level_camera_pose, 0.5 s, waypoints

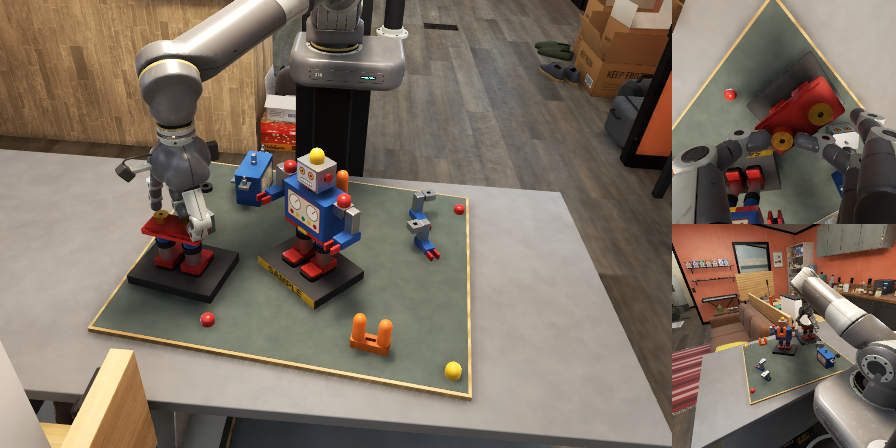R -234 611 786, 0 100 0, -53 0 85, 27, tips 0 -28 158, 30 95 176, 0 22 160, -30 96 176. Base. Camera 752, 3 60 80, 100 -5 0
R441653447500600500447500585027t500500500i500500500m500500500r500500500 B500500500

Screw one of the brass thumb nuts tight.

R441652446501600500447500585038t500495500i500528482m500507500r500527482
